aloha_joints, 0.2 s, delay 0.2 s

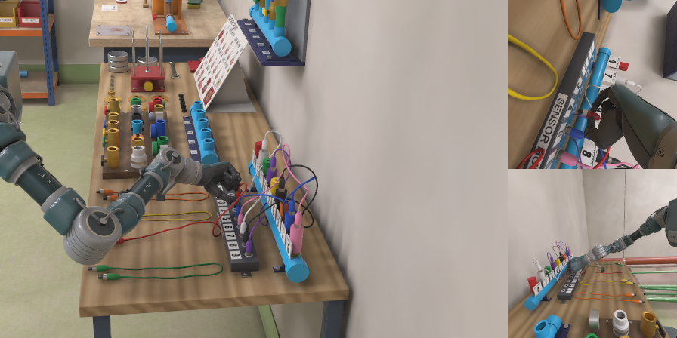R joints 48 32 -66 102 0 -55 -7, 653 -44 65, 77 -40 -50, 47 88 1, 2, tips 18 34 107, 19 57 109, 7 46 62, -10 44 56, -22 42 51. Torso joints 646. Base. Camera 369 -1564 915, 18 88 -44, 98 -18 5
[0.844, 0.560, -1.147, 1.783, 0.005, -0.956, -0.119, 0.02, 0.018, 0.034, 0.107, 0.019, 0.057, 0.109, 0.007, 0.046, 0.062, -0.010, 0.044, 0.056, -0.022, 0.042, 0.051, 0.646, 0.000, 0.000, 0.000]

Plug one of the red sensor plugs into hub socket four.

[0.828, 0.554, -1.150, 1.767, -0.016, -0.940, -0.110, 0.00, 0.020, 0.049, 0.099, 0.021, 0.042, 0.099, 0.007, 0.046, 0.062, -0.010, 0.044, 0.056, -0.022, 0.042, 0.051, 0.646, 0.000, 0.000, 0.000]
